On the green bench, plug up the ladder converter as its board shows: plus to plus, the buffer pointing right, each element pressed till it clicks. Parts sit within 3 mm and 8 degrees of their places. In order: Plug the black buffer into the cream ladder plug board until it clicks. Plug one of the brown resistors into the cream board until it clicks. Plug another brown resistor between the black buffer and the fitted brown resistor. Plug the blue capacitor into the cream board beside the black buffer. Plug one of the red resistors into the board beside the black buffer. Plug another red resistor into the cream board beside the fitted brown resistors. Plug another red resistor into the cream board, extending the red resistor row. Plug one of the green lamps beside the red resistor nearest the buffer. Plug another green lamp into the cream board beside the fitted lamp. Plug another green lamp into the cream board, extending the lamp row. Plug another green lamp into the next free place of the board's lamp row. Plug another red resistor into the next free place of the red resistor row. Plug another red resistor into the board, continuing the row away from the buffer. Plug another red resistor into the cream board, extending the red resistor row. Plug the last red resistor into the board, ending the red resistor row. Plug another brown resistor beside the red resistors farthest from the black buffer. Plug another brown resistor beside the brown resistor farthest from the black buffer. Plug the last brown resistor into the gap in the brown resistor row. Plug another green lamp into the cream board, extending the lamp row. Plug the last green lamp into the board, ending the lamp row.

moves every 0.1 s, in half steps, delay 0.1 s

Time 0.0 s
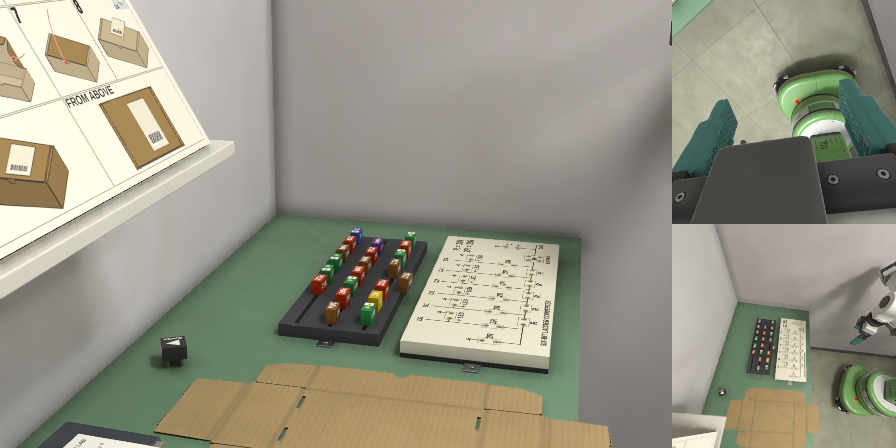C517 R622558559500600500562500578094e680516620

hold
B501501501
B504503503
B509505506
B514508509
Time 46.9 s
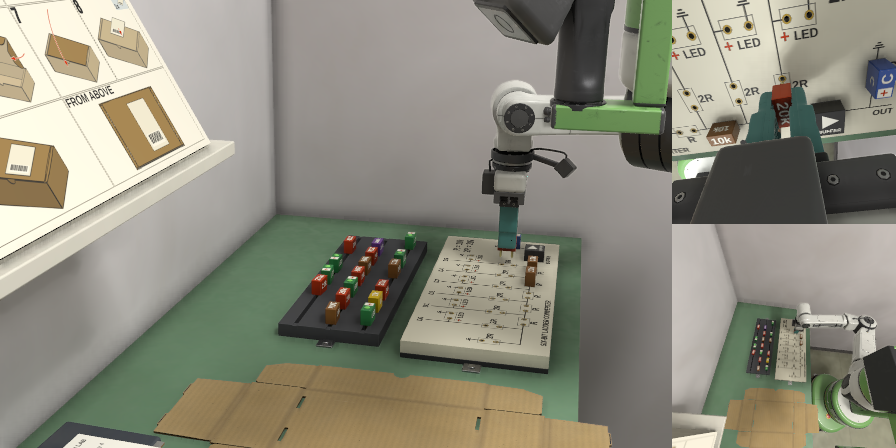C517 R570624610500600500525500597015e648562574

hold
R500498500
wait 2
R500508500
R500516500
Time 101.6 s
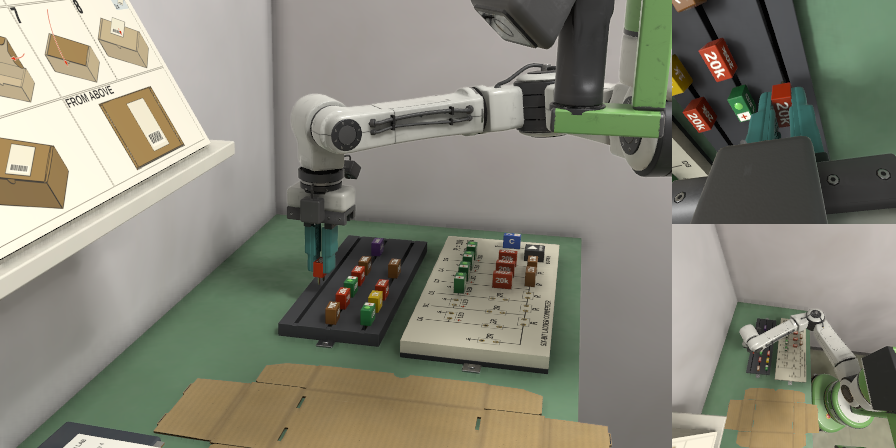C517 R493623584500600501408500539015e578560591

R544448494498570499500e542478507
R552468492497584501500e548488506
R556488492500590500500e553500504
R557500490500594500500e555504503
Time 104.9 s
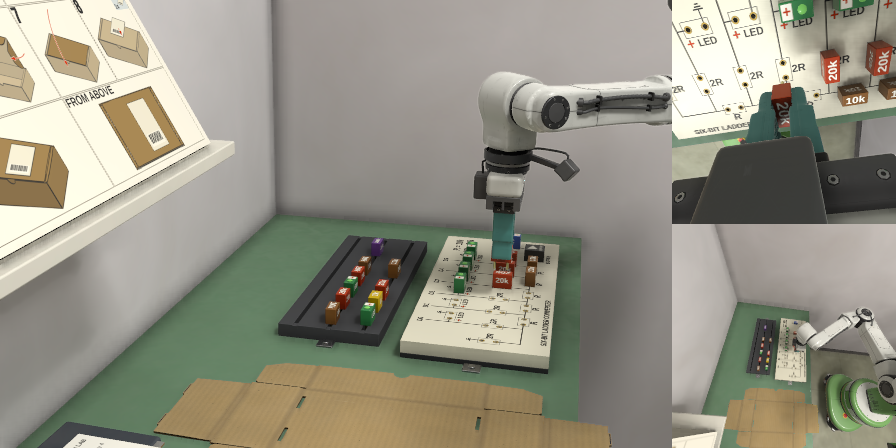C517 R560615572500600500526500597015e646557584

R502548501
R502542501
R500526500
hold
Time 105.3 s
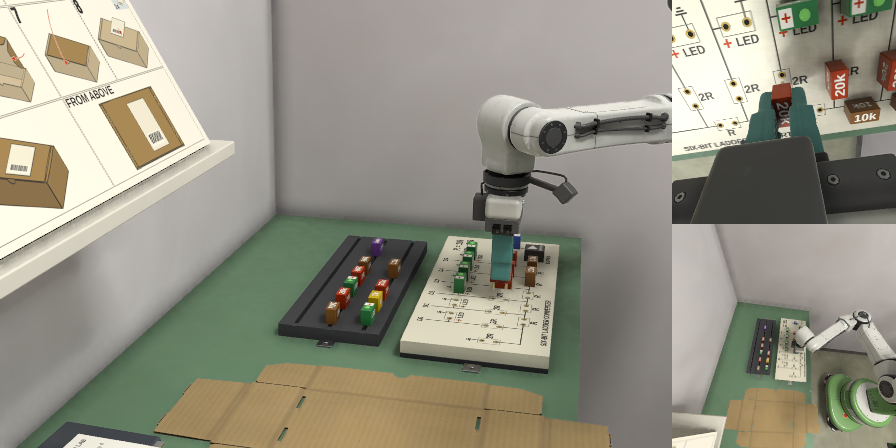C517 R560624572500600500526500597015e646563583

R500502500
hold
hold
R500508500
R503518499
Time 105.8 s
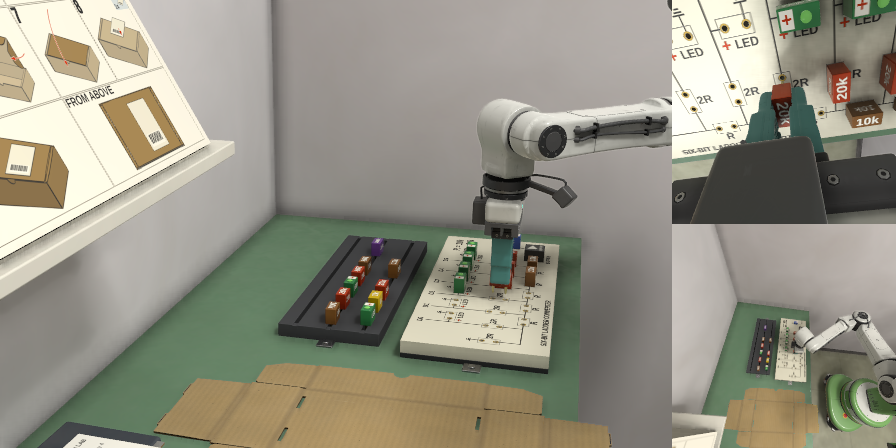C517 R560625572500600500526500597015e646564583

R503522499
R500522500
R500524500
R500524500
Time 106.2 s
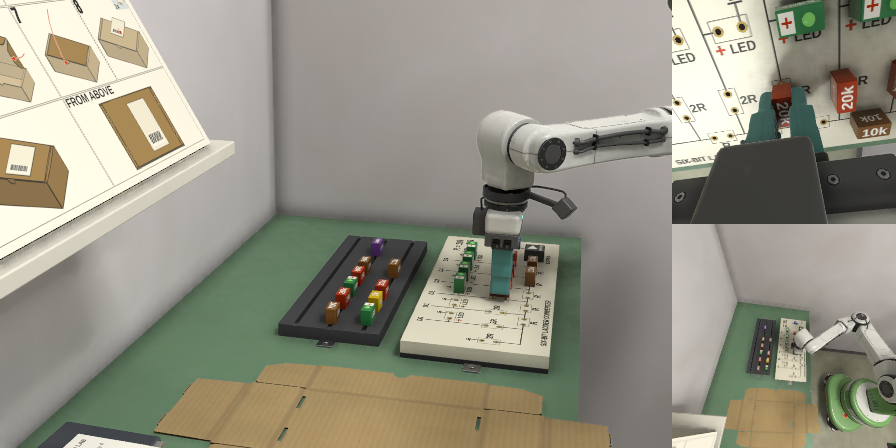C517 R560629572500600500526500597015e646566583

R500524500e498506499
R500532500
R500526500
R500516500
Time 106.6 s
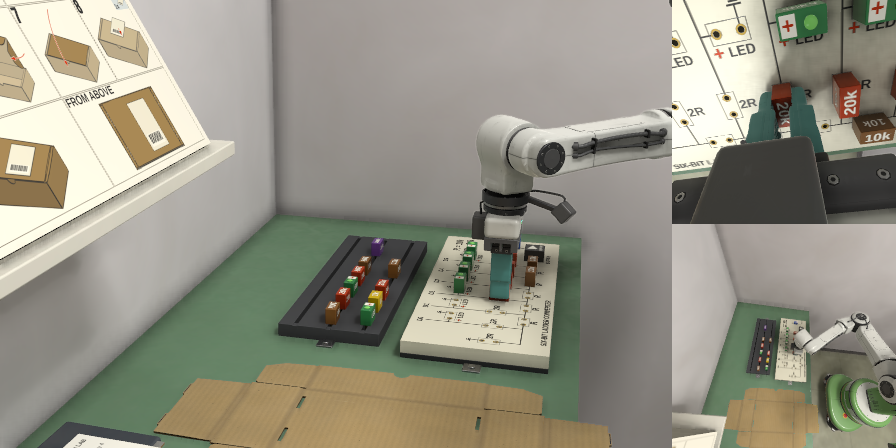C517 R560630572500600500526500597015e645566583

R500506500
R502498501
R502496501
hold
hold
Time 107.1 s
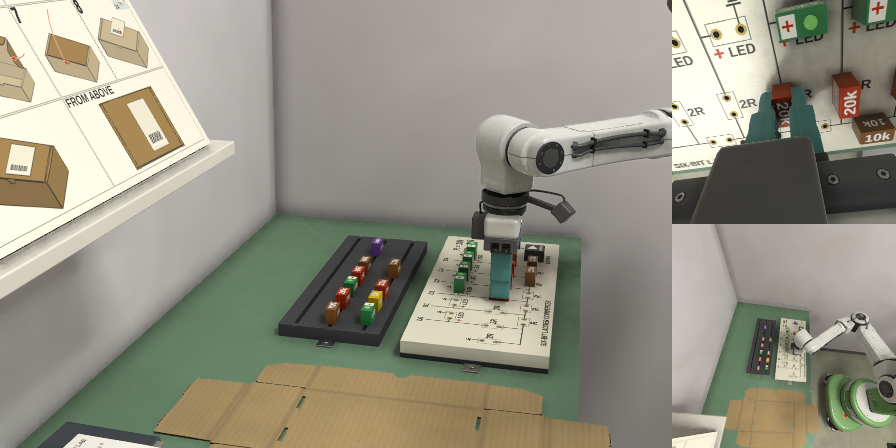C517 R560630572500600500526500597015e645567583

R500500500500500500500
hold
hold
hold
R500500500500500500514
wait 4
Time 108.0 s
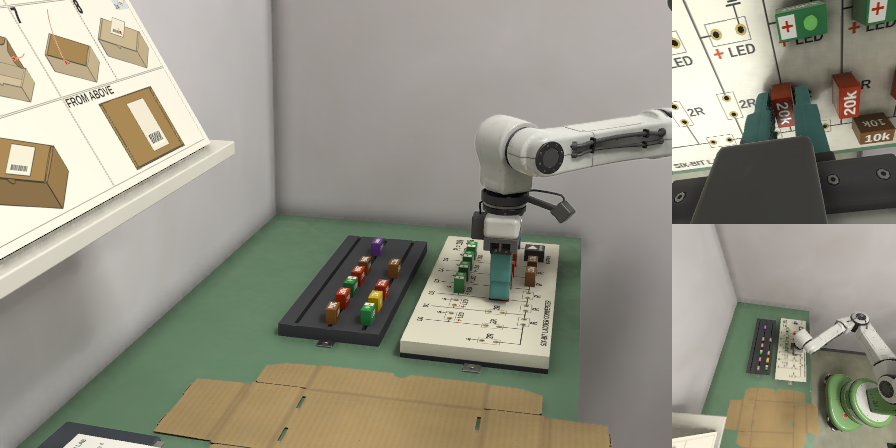C517 R560630572500600500526500597025e645567583

hold
R500492500
R503474499
R496462502502496501500
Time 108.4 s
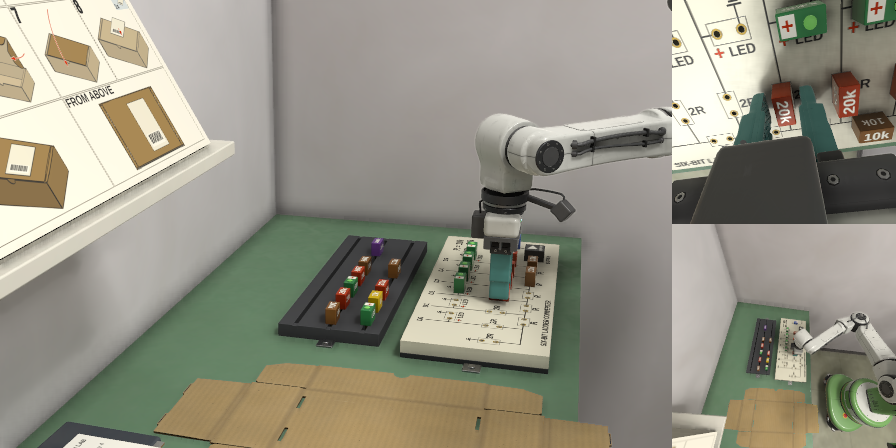C517 R560629572500600500526500597029e645566583

R481464507502486501500
R461476514500468500500
R432488527500444500500
R407496537500422500500
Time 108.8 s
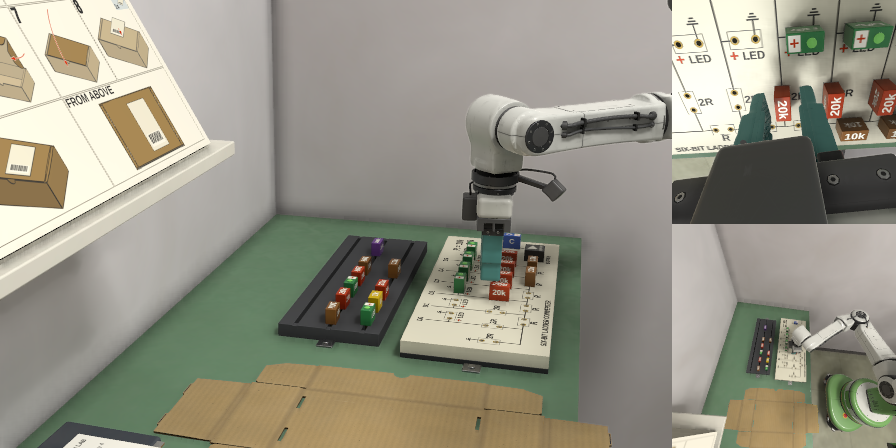C517 R555623574500600500509500600029e642562584

R391498544500408500500e394480497
R383498546500402500500e385478489
R383500546500402500500e381484479
R387500544502404501500
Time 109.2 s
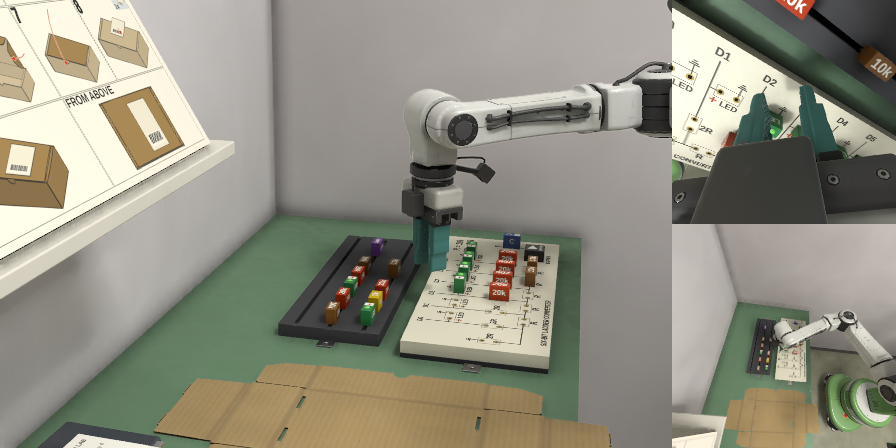C517 R531623584501600499445501584029e620559583

R392498542502410501500
R405502536502422501500
R432510527501444503500
R462516517501466503500
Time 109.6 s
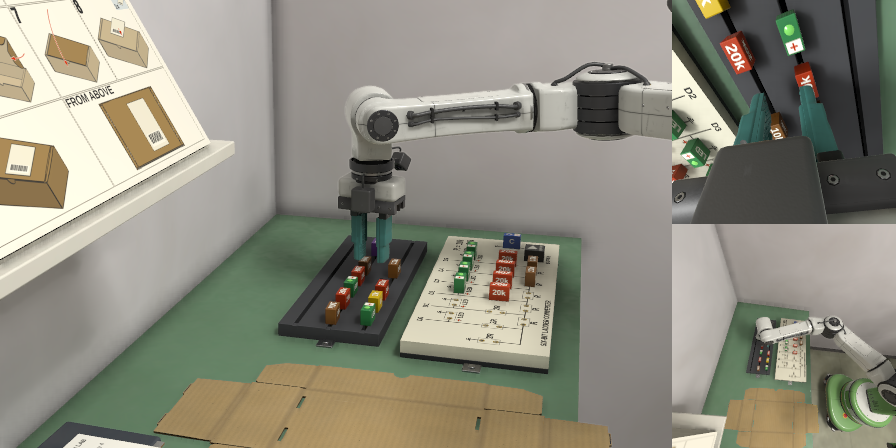C517 R510623592501600499407501537029e596558576

R485512510502484501500
R496504502
hold
R500500500
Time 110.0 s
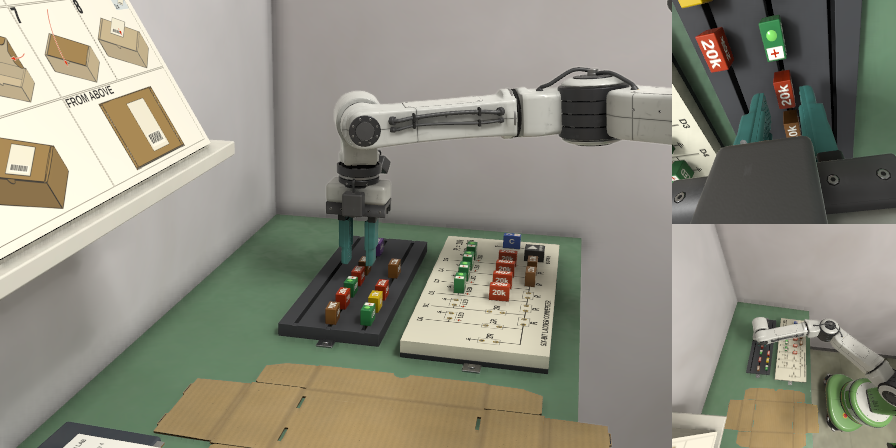C517 R507625593500600500404500526029e590559572

R500506500
R500520500
R499532497e502510497
R499530497500498500500
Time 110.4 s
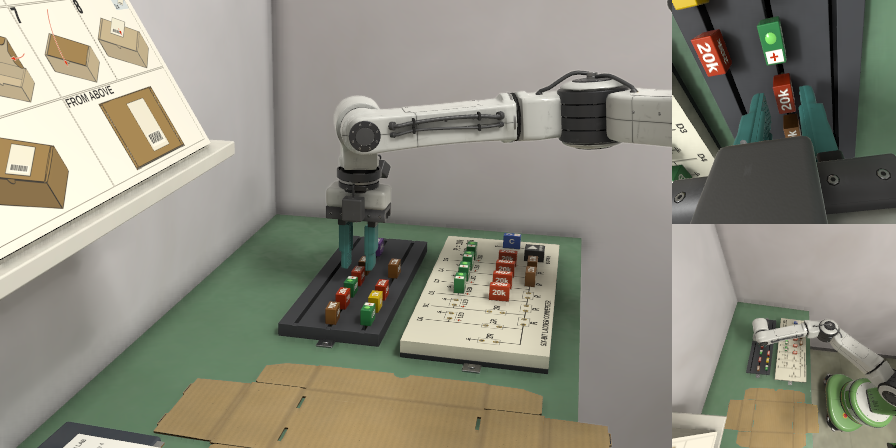C517 R507628593500600500404500527029e590560572

R500518500
hold
hold
R500500500502500501471
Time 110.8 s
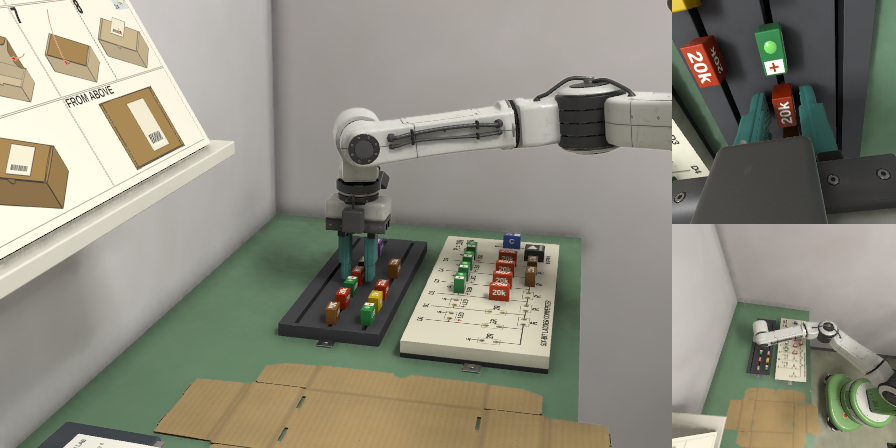C517 R507632593500600500403500526029e589562572

hold
hold
hold
hold
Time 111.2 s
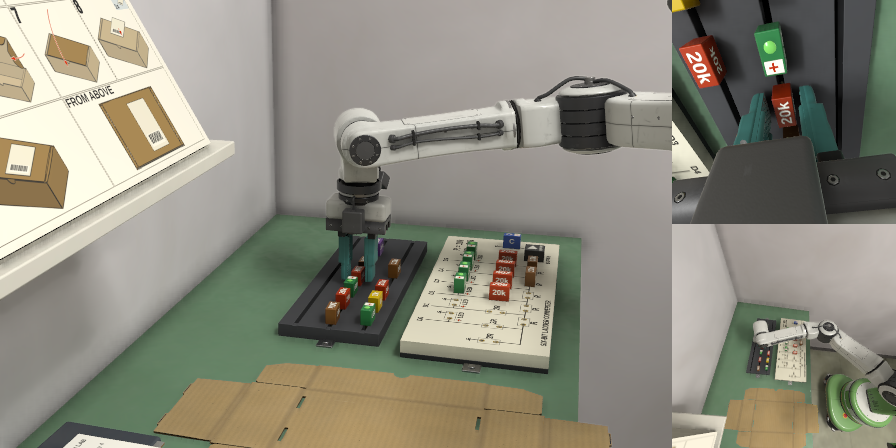C517 R507632593500600501403500526028e590562572

hold
hold
hold
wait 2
R500478500
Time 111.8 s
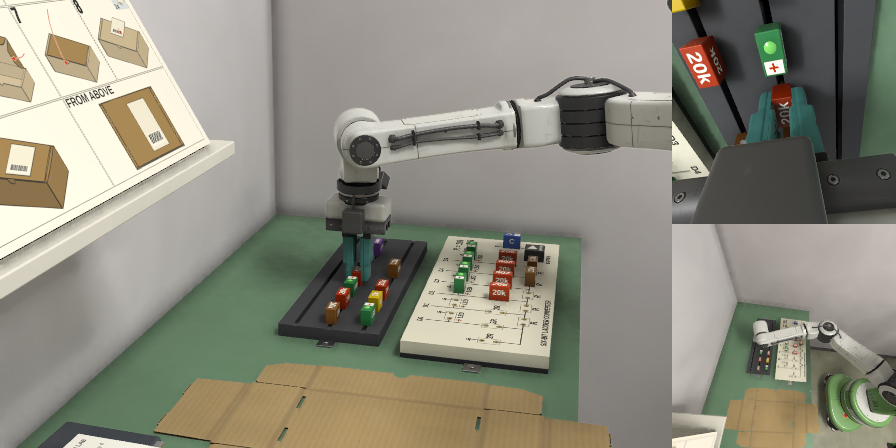C517 R507632593500600500403500526015e590562572

R503456499500502500500
R514440492500512500500
R530442481498526499500
R557458464498550499500e566476533
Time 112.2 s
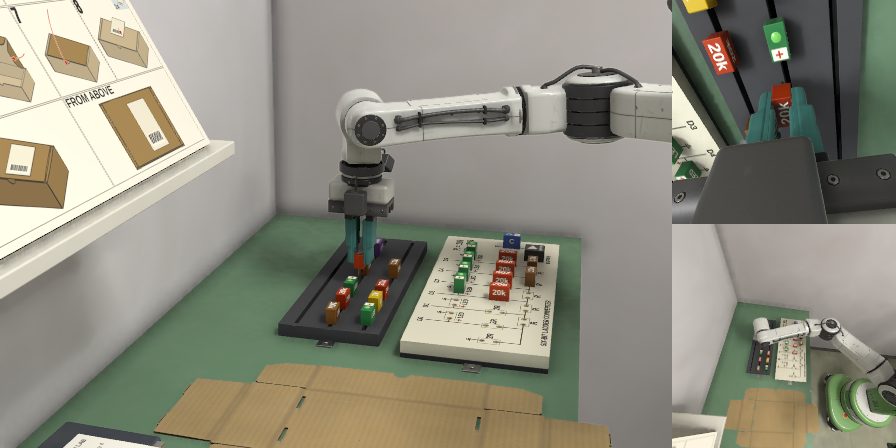C517 R509623592500600501405500532015e592558573

R579476447498572499500e594484538
R597490437498586499500e602498536
R602498433498590499500e597506529
R604500430498594499500e599504522
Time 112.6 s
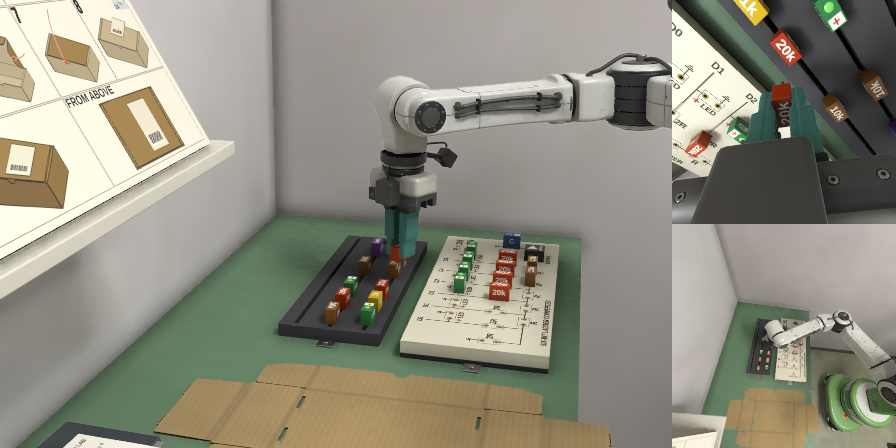C517 R526618581500600501434499576015e609555581

R606502429498596499500e596510516
R604506430498594499500e590512510
R596512434498588499500
R576526448498570499500
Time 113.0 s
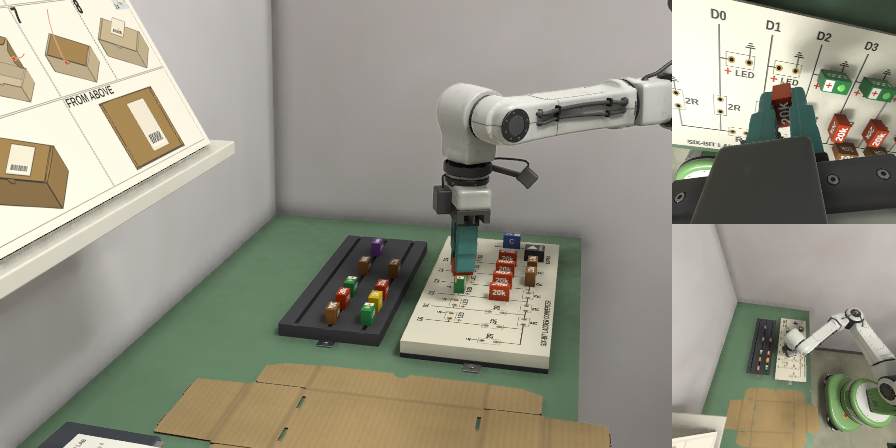C517 R547618566500600501497499600015e630557584

R551536466498546499500
R526530481498524499500
R510514492
hold
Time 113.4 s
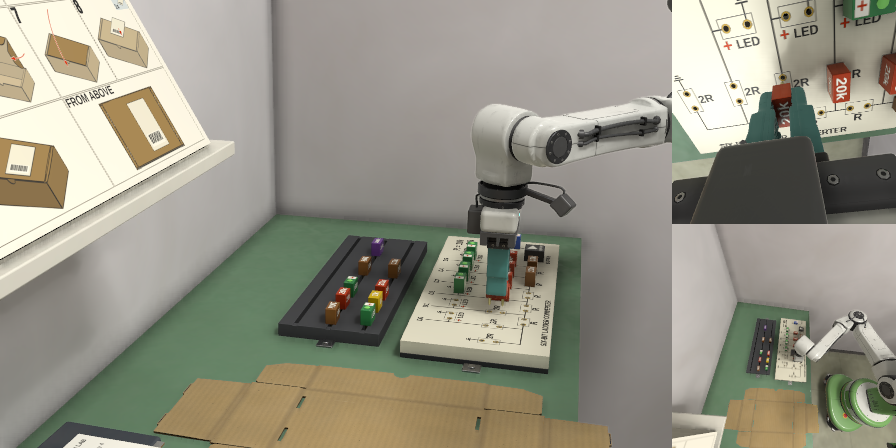C517 R557624559500600500526500596015e639563584

hold
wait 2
R499508502
R499518502
R500522500
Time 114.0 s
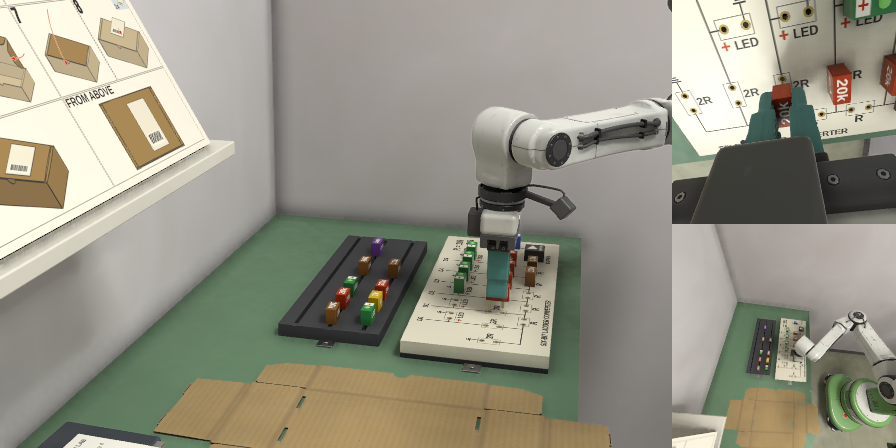C517 R557626560500600500526500597015e639563584

R500522500
R500524500
R501526498
R500526500
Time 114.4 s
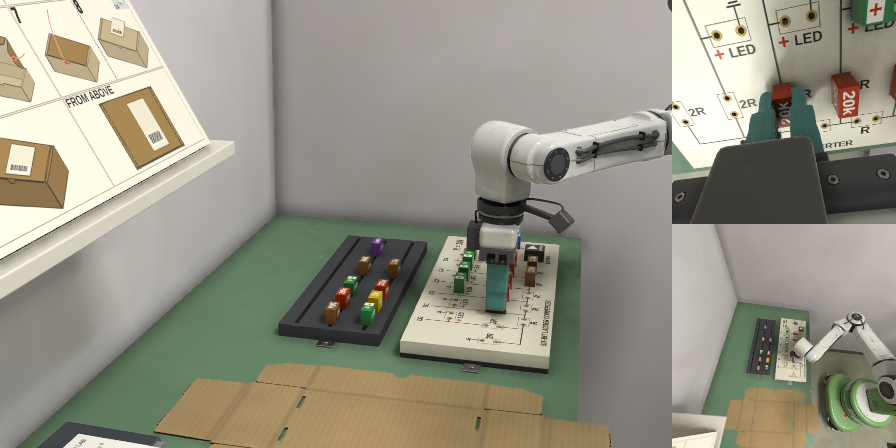C517 R557630560500600500526500597015e639566583

R500532500e501510498
R500528500e503508499
R500518500
R500508500
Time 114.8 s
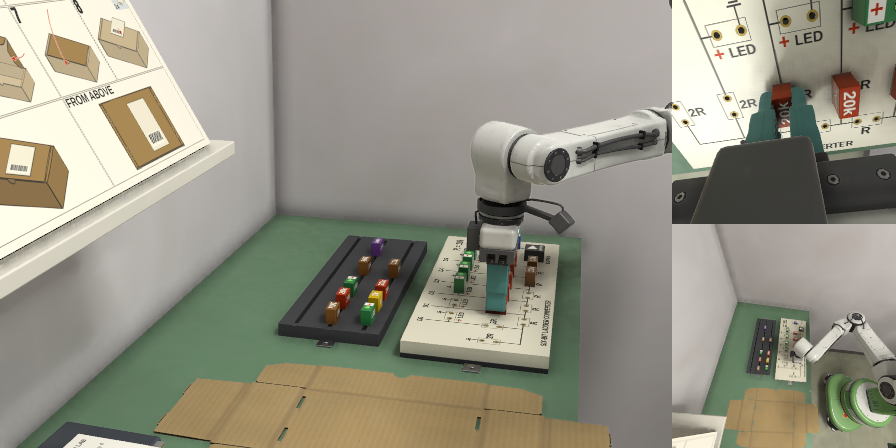C517 R557630560500600500526500597015e639566583

R500500500
R500498500
hold
hold
R500496500500500500514
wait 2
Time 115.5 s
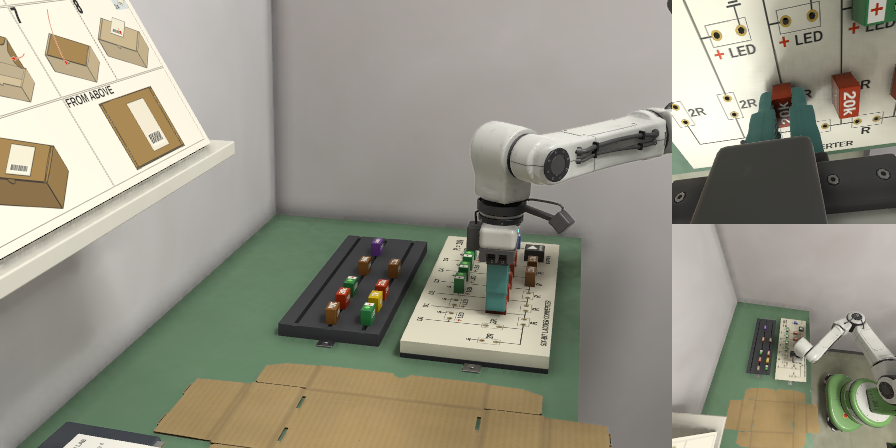C517 R557630560501600500526500597015e639566583

hold
hold
hold
R500492500
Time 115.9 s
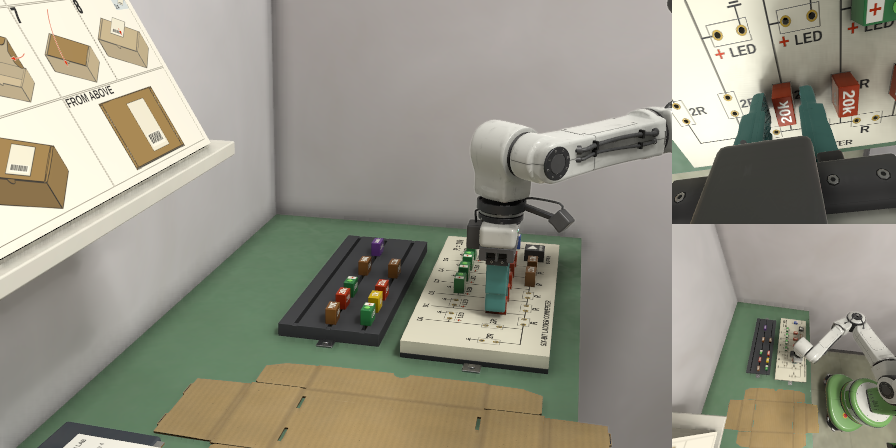C517 R557630560500600500526500597029e639565583

R500474500
R496466502500494500500
R486468508500484500500
R465480516500462500500
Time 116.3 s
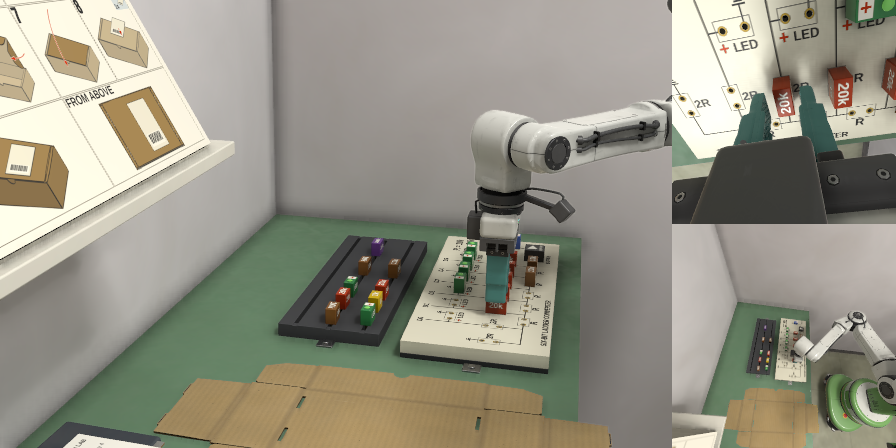C517 R556625560500600500524500597029e639563584

R442490526500438500500
R424498533500418500500e437482499
R414500537500406500500e428478496
R411500539500402500500
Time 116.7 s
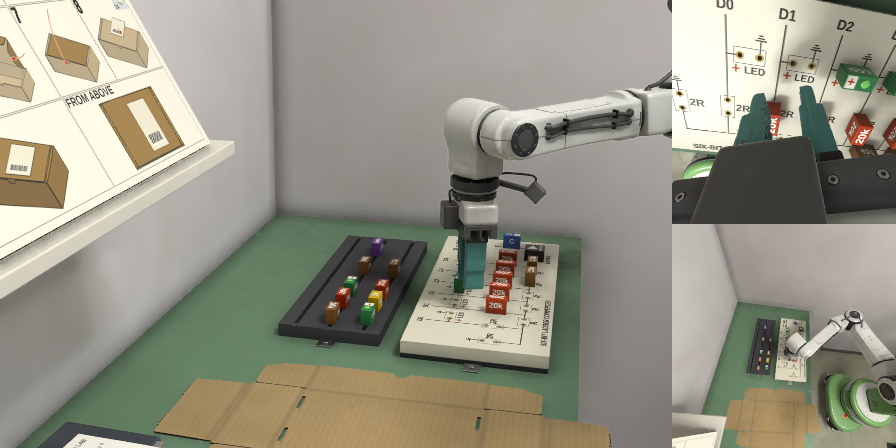C517 R545623565500600500483500599029e629559584

R410500541502400501500
R413500539501404503500
R419498537499410502500e424494479
R435504531500426500500e435494479
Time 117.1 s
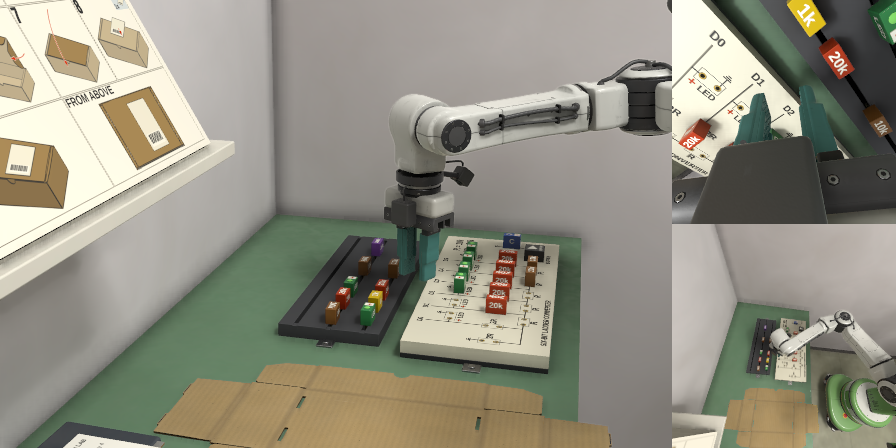C517 R526623573500600500423500563029e612557581

R455514520502448501500e455498485
R478518510502472501500e477510491
R491508504e495506497
R499500502502498501500
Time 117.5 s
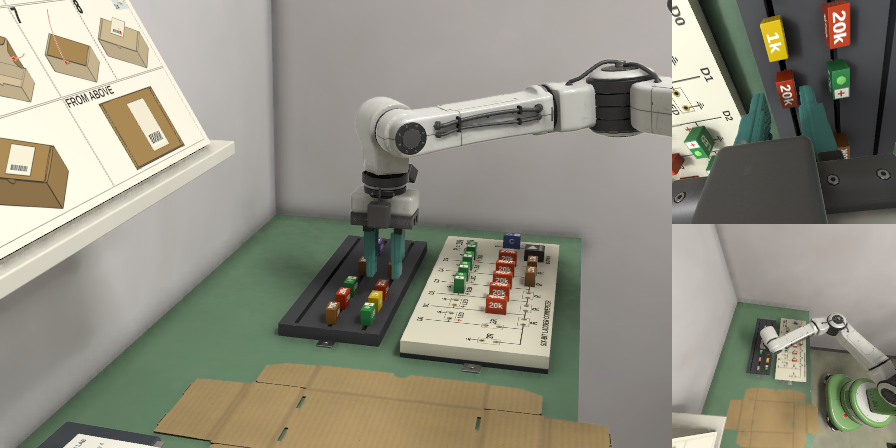C517 R516625578501600500404501528029e602557578

hold
hold
R500518500
R500534500500498500500
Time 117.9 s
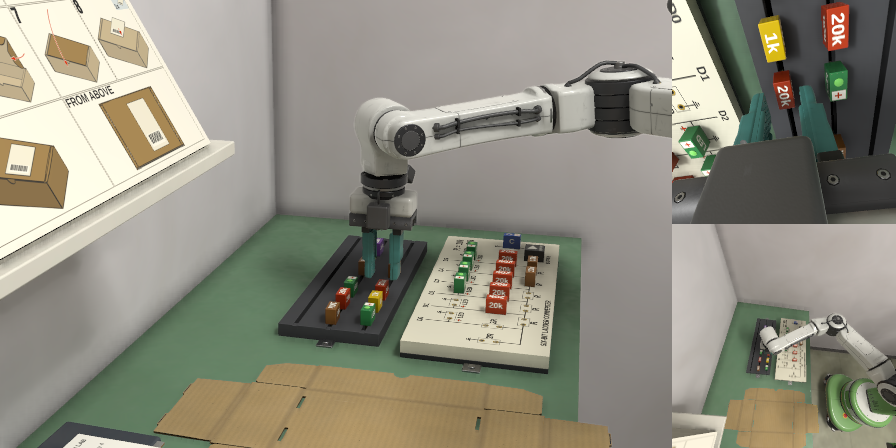C517 R516625578500600500404500527029e601557578

R501534498
R500520500
R500510500
hold
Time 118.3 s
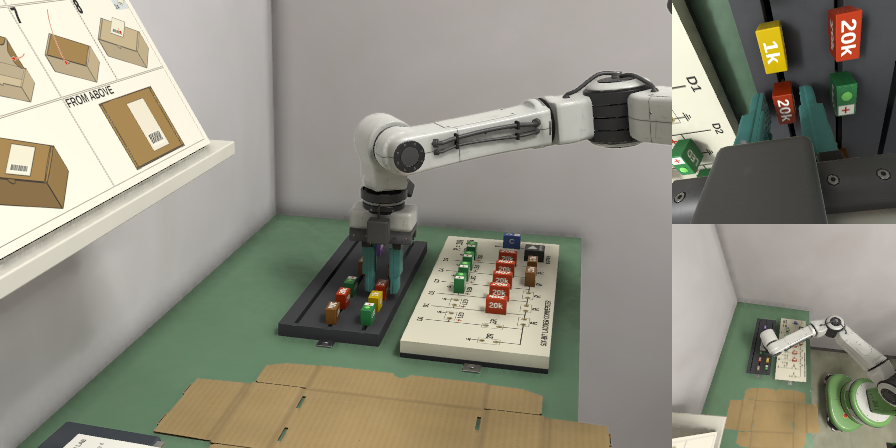C517 R516631578500600500403500526029e601561577

hold
R500500500500500500471
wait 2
R501498498
hold
R500498500
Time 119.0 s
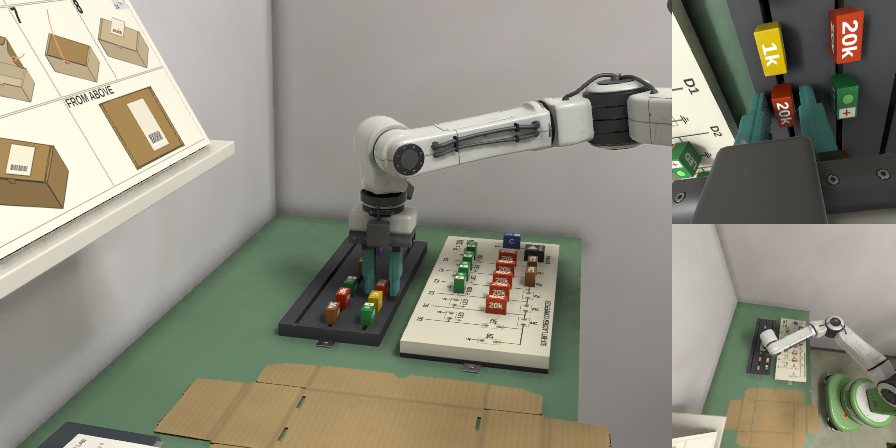C517 R516632578500600500403500526024e601561577

hold
hold
hold
hold
R500478500
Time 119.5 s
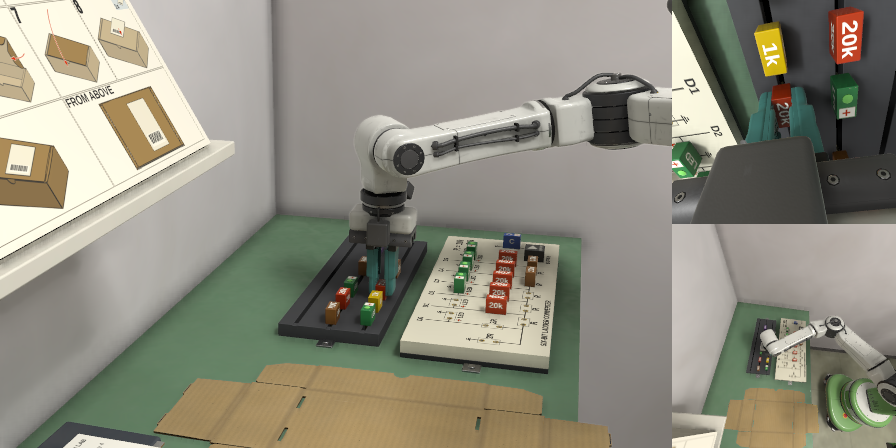C517 R516632578500600500403500526015e601561577

R503456499500502500500
R510442492500512500500e512468507
R523444481500526500500e523462512
R542456465500550500500
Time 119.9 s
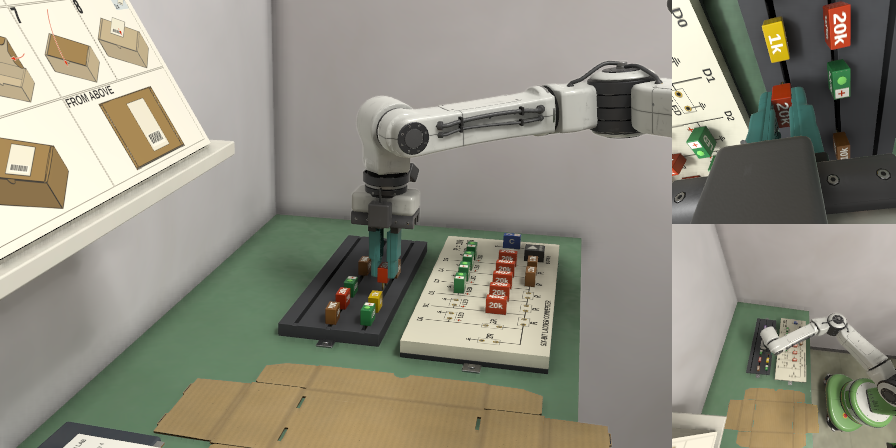C517 R517623577500600501405500532015e602558578

R561474450498572499500
R573488441497586501500
R579498436499594502500e565502516
R583502433498598499500e558502512
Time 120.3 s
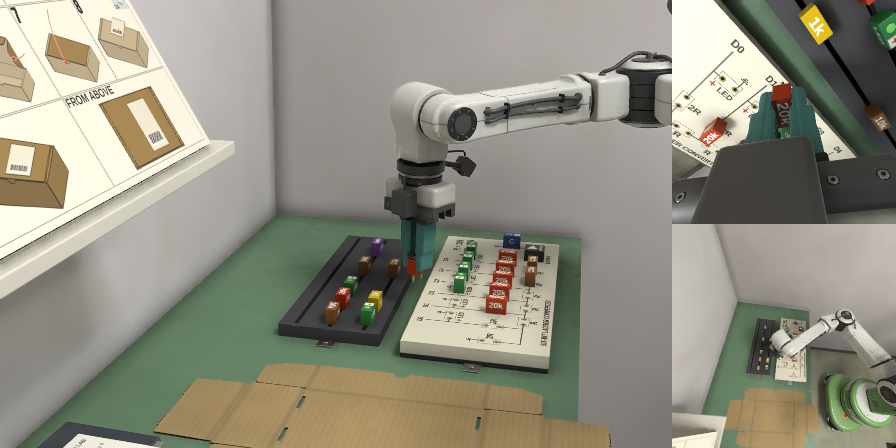C517 R530618566499600500435499576015e613555582

R584502431498598499500e558508509
R580510434498594499500e552518506
R571520440498588499500e545522504
R553530455498566499500e532528501
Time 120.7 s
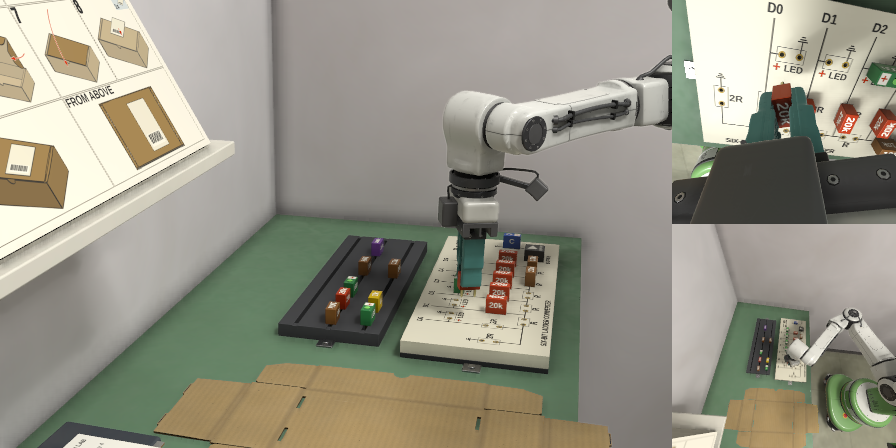C517 R547619552500600501499499600015e626556584

R535532470498542499500
R516522486500520500500
hold
R500500500
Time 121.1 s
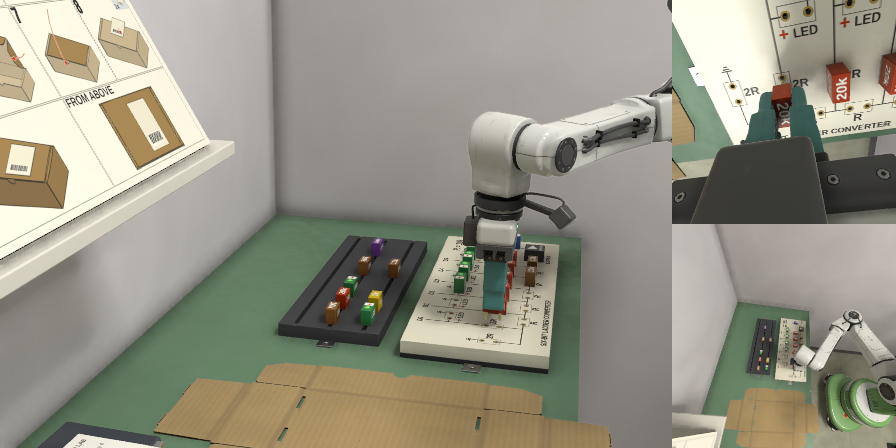C517 R553625547500600500526500597015e631561584

hold
R500500500
R500508500
R500516500
R502520501
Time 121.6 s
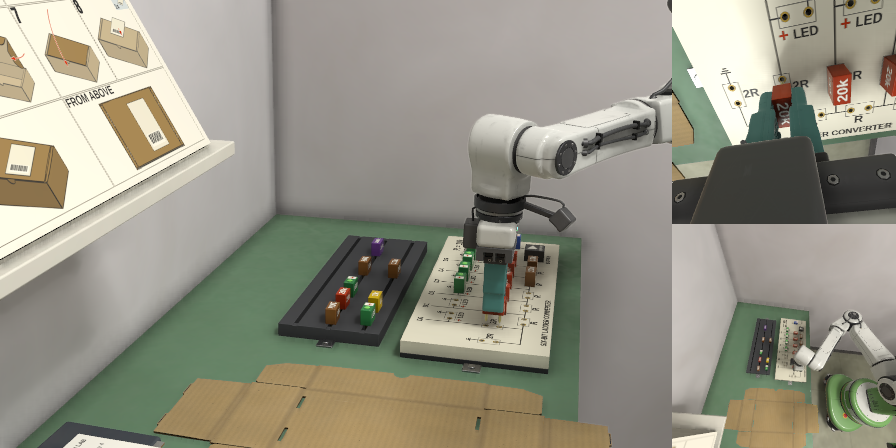C517 R553626547500600500526500597015e631562584

R502522501
R500524500
R500526500
R500524500
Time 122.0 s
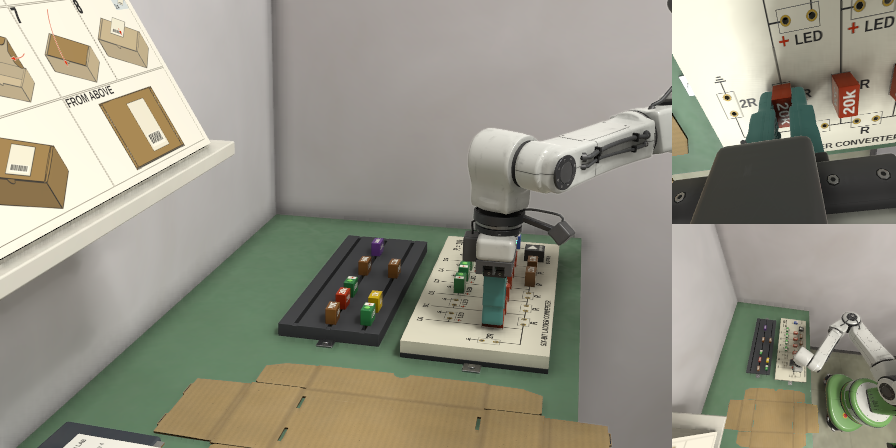C517 R553630547500600500526500597015e631565583

R502532501
R502528501
R502518501
R503508499
R503500499
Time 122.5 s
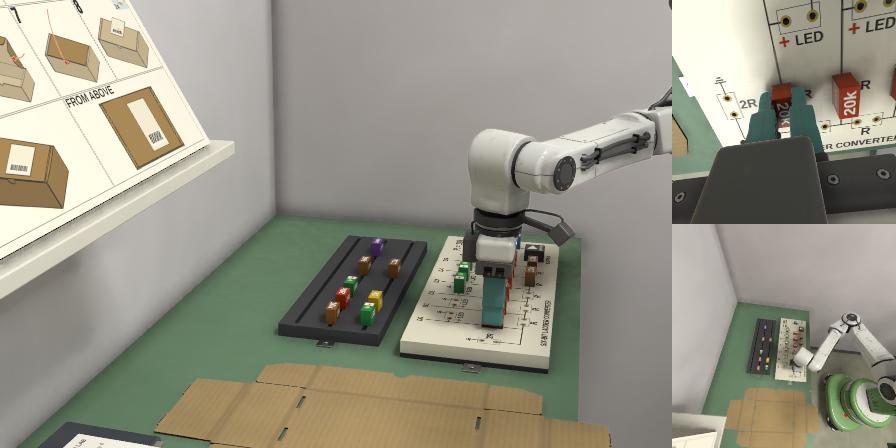C517 R553630547500600500526500597015e631566583

R503496499
hold
hold
R500498500
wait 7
R500500500500500500514
hold
hold
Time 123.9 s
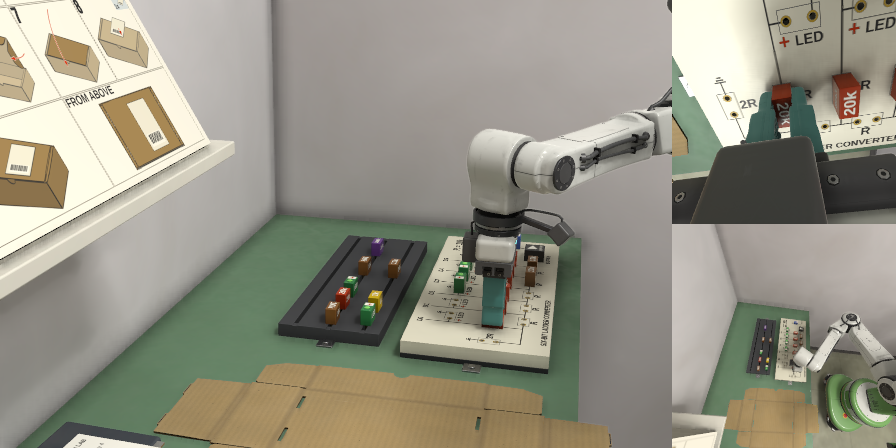C517 R553630547500600500526500597015e631566583

hold
hold
hold
R500496500
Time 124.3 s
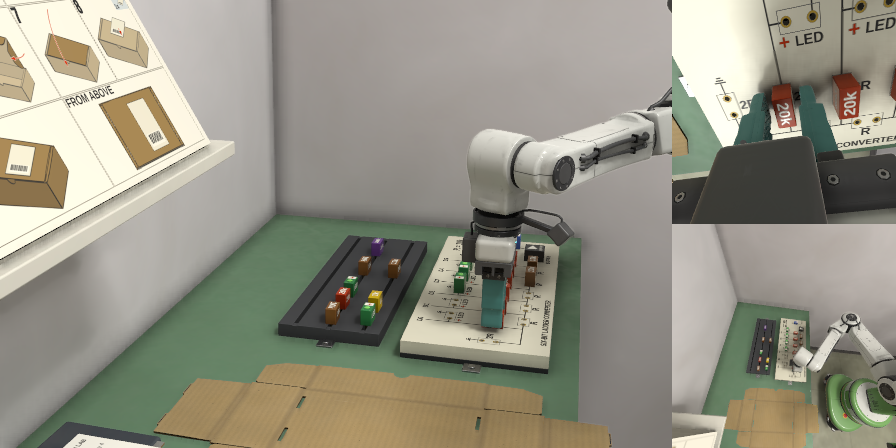C517 R553630547500600500526500597029e631566583

R501480498
R500464500
R487464506500490500500
R470472515500474500500
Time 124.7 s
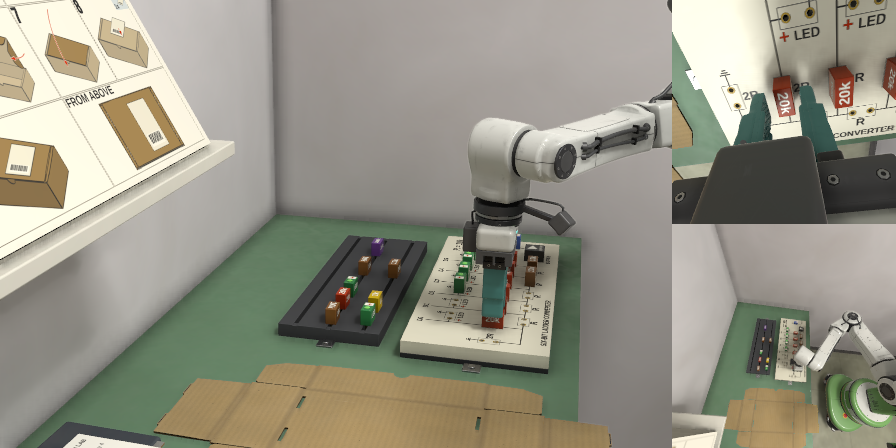C517 R553625547500600500525500597029e631564584

R441484525500450500500
R415494535500428500500
R394500543500412500500e418482488
R387500548500404500500e406480481
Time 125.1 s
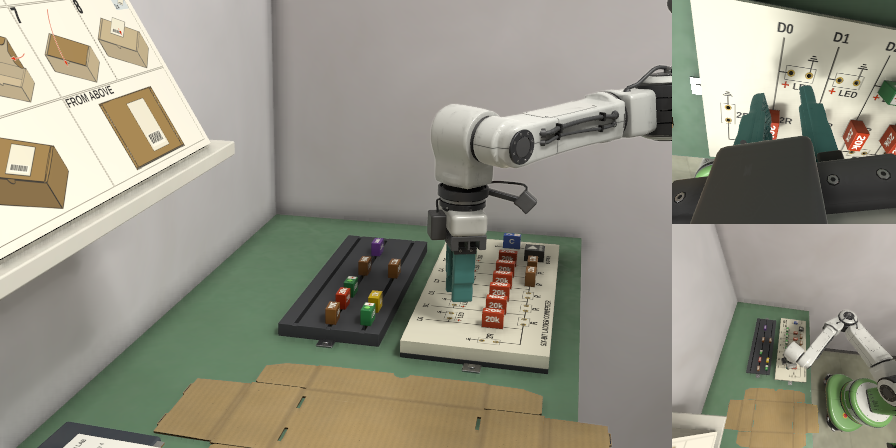C517 R539623553500600500484500599029e622560583

R386500550500402500500e403484474
R387500548502402501500e405492468
R392500547501406503500e410494464
R401500543501414503500
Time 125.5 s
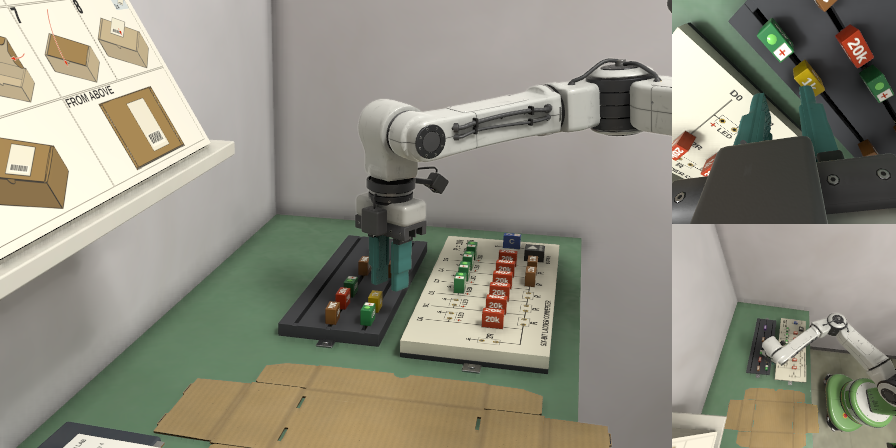C517 R515623563501600500423501564029e602557578

R426506533502436501500
R453516520502460501500
R478514510502480501500
R492506505
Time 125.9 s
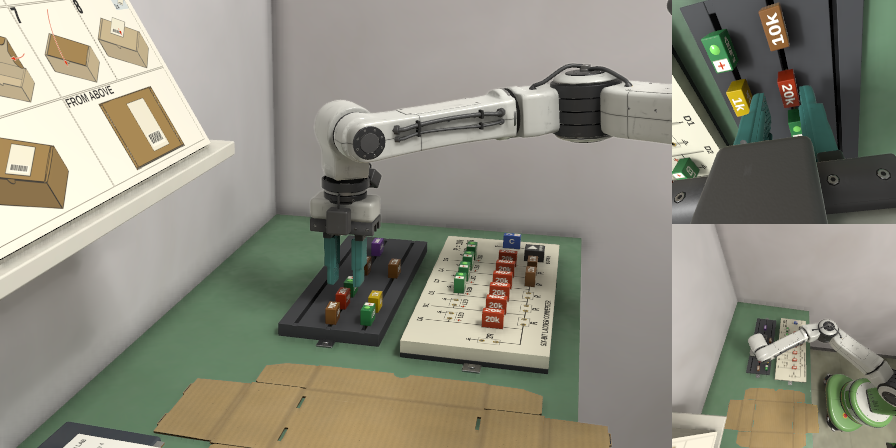C517 R501625570501600499404501528029e587557571

hold
hold
R501516498
R501532498500498500500
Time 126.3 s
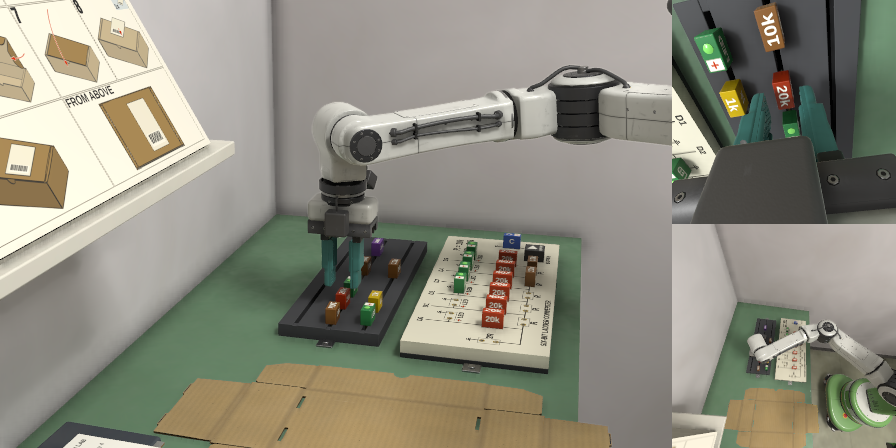C517 R500625570500600500404500526029e586558570

R501534498
R500522500
R500512500
hold
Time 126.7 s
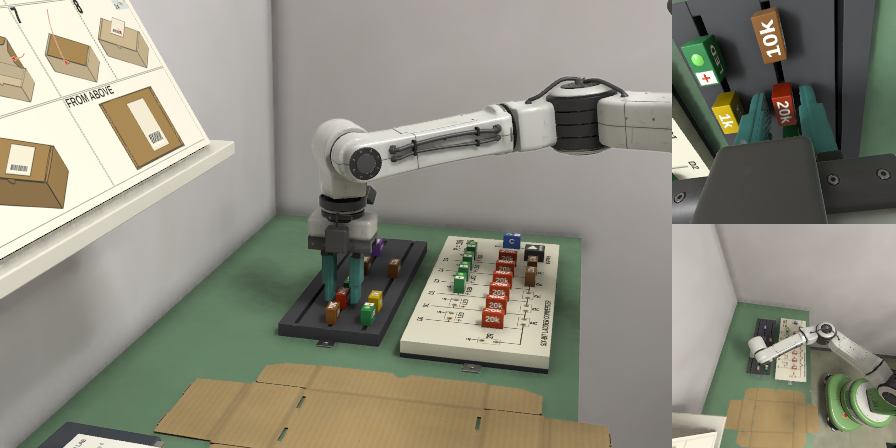C517 R500632570500600500403500525029e586562569

hold
R500498500500500500471
hold
hold
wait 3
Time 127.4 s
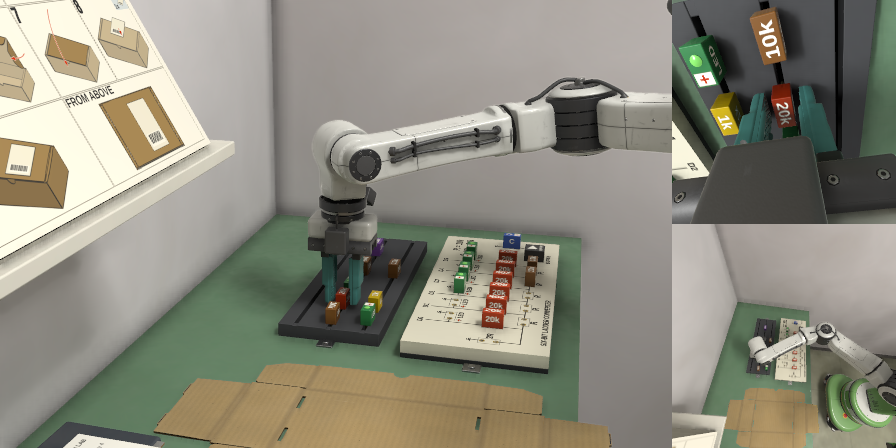C517 R500632570500600500403500525023e586562569

hold
hold
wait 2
R500478500e503484502
R503456499500502500500e506470506
